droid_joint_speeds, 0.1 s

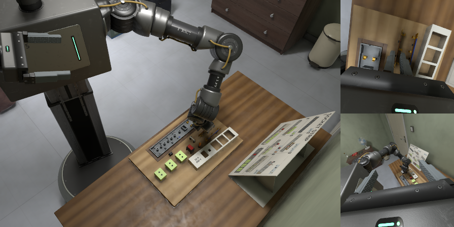R joints 103 32 -48 143 -50 -1 -37, 311 22 692, 7 95 -29, 99 -10 -8, 110. L joints 68 58 -120 102 -66 -31 65, 323 515 67, -11 36 -93, 96 29 0, 14. Torso joints 886. Camera 862 21 1157, -51 29 -81, 45 89 3

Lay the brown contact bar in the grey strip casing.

[-0.01, 0.01, 0.00, 0.00, 0.00, 0.01, -0.01, 0.00, -0.14, -0.08, 0.00, -0.23, 0.18, 0.01, -0.15, 0.87, -0.001]
